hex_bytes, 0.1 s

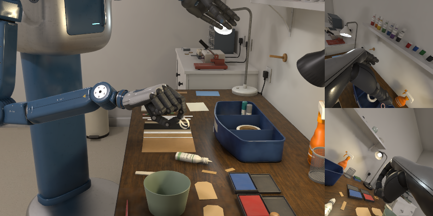R 60 401 1036, 71 63 -32, 58 -78 -24, 0, tips 24 57 155, 27 74 156, 10 64 89, -14 61 79, -31 59 72. L 258 105 1373, 69 59 -42, -48 -6 -88, 136, tips 21 15 175, 30 -148 177, 6 -149 178, -18 -150 173, -40 -147 146. Camera 595, 0 33 95, 100 0 0

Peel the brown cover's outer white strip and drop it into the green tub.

6E68098397D97B2855FFF800800800800800800800800800800800800800800800800800800800800800000800800800800800800800800800800800800800800800
